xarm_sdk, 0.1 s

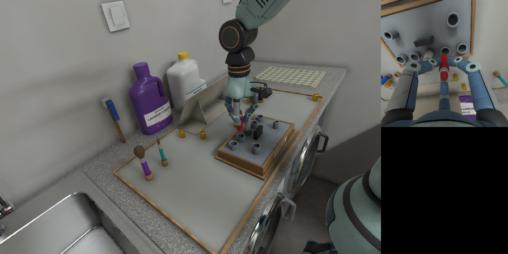R 368 -6 128, 0 0 -100, 66 75 0, 15, tips 0 -16 146, 12 8 147, -14 8 146. Base. Camera 96 469 475, 61 -58 -55, -75 -65 -15
arm.set_servo_cartesian([367.7, -6.2, 128.0, -179.8, 0.0, 138.5])
arm.set_gripper_position(89)
arm.move_thumb(0.0, -15.7, 146.4)
arm.move_index(12.0, 7.9, 146.6)
arm.move_middle(-14.1, 7.8, 145.8)
base.move(0.0, 0.0, 0.0)

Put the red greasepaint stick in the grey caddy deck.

arm.set_servo_cartesian([364.9, -3.1, 115.0, -179.9, -0.4, 138.4])
arm.set_gripper_position(1)
arm.move_thumb(0.0, -6.9, 142.5)
arm.move_index(0.5, 0.8, 139.9)
arm.move_middle(-4.1, 2.1, 140.9)
